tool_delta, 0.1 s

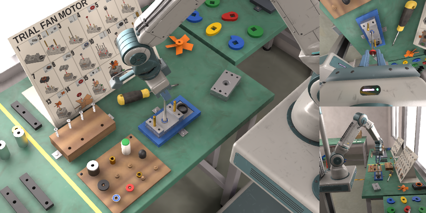R 15 959 805, 32 93 17, -47 0 88, 20. Base. Camera 1117, 0 78 62, 100 0 0

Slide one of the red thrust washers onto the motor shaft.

R509501524500500500480 B500500500
